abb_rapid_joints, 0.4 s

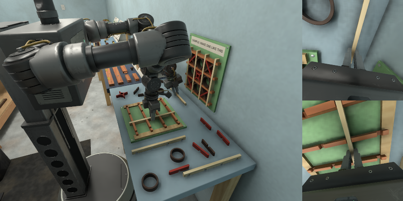R joints 100 4 -124 113 -56 -4 5, 425 -67 30, 0 0 -100, 17 -98 0, 9. L joints 96 13 -124 87 -56 -11 84, 622 160 23, 29 6 -96, 94 17 29, 9. Torso joints 718. Base. Camera 335 -702 563, 11 83 -55, 99 -16 -3
T_ROB_R: MoveAbsJ [99.6,3.5,-123.5,112.8,-56.1,-3.5,5.4], vmax, fine, tool0;
T_ROB_R: g_MoveTo 9.3;
T_ROB_L: MoveAbsJ [95.7,13.4,-124.1,87.3,-55.9,-10.7,84.3], vmax, fine, tool0;
T_ROB_L: g_MoveTo 9.0;
Set_torso [718.0];
Set_base [0.0,0.0,0.0];

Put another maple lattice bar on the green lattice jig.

T_ROB_R: g_MoveTo 20.3;
T_ROB_L: MoveAbsJ [100.6,14.6,-122.6,93.8,-59.0,-8.8,87.1], vmax, fine, tool0;
T_ROB_L: g_MoveTo 0.3;
Set_base [0.1,0.0,0.0];
